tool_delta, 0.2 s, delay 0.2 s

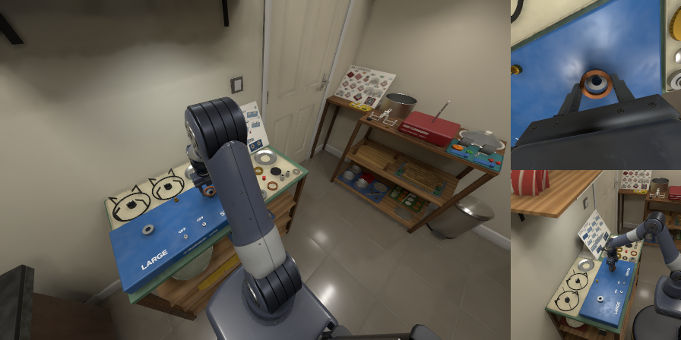R -210 619 489, 0 100 0, 81 0 58, 56. Base. Camera 729, 0 71 71, 100 0 0

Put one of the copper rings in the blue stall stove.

R501502510500500500489 B500500500
